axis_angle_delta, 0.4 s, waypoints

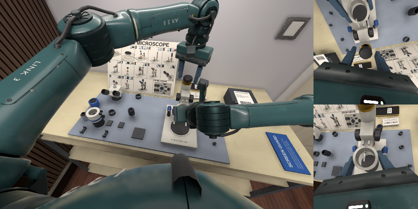R 425 -37 995, 69 18 -70, 25 -97 0, 66. L 531 -38 1077, 0 1 -100, 43 90 0, 55. Base. Head 10 46. Camera 109 14 1344, 68 12 -72, 17 -99 0

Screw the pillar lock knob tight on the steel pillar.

left position: 0.0 0.0 0.0; rotation: 0.09 -0.10 -0.99 0.1; gripper: 4.8
base: 0.0 0.0 0.0
head: -0.1 0.0
